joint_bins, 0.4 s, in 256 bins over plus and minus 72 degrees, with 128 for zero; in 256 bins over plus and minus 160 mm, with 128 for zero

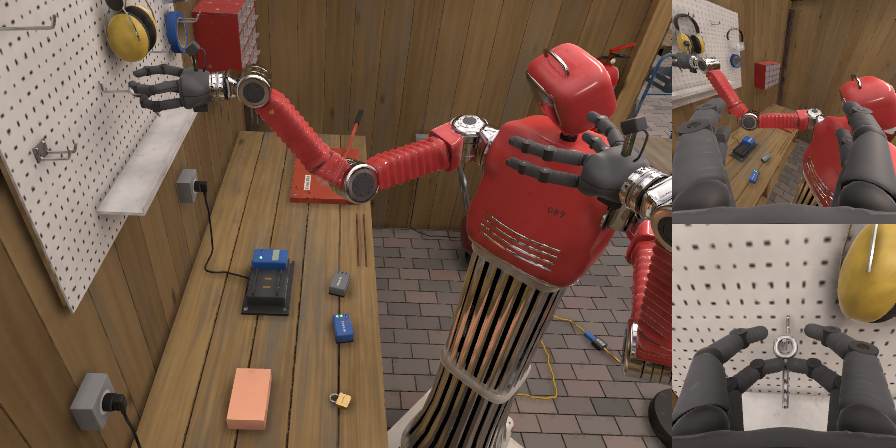R joints 80 13 21 67 151 54 -91, 716 -624 849, 76 -65 -3, -65 -76 0, 39, tips 18 -24 141, 18 30 145, -18 10 132, -18 -8 132. L joints 80 20 -11 90 -49 89 -100, 374 91 909, -37 -93 -7, -93 36 12, 126, tips 18 74 147, 18 -74 147, -18 -74 147, -18 74 147. Torso joints 759. Camera 1105 326 1274, -56 -54 -63, -71 70 4

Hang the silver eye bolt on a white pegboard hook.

117 130 128 129 131 101 133 78 128 128 128 128 128 128 128 128 128 128 128 128 128 128 128 128 128 128 128 255 128 128 128 128 128 128 128 128 128 128 128 128 128
